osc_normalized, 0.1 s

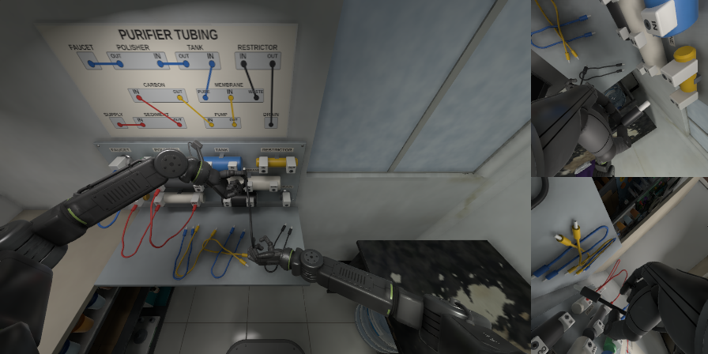R 429 37 154, 84 54 -6, -54 81 -23, 15, tips 14 20 91, 14 59 92, 6 37 62, -8 33 55, -18 33 50. L 500 49 386, 14 -99 0, 0 0 100, 0, tips 15 -30 91, 16 -45 92, 6 -38 52, -8 -36 47, -19 -35 43. Base. Head 0 44. Camera 136 0 746, 72 0 -69, 0 -100 0

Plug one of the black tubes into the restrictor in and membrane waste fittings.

[0.024, 0.014, -0.022, 0.017, 0.000, 0.001, 0.63, 0.000, 0.000, 0.000, 0.000, 0.000, 0.000, 0.000, 0.000, 0.000, 0.000, 0.000, 0.000, 0.000, 0.000, 0.000, 0.000, 0.000, 0.000, 0.000, 0.000, 0.000, 1.00, 0.000, 0.000, 0.000, 0.000, 0.000, 0.000, 0.000, 0.000, 0.000, 0.000, 0.000, 0.000, 0.000, 0.000, 0.000, 0.000, 0.000, 0.000, 0.000, 0.000]
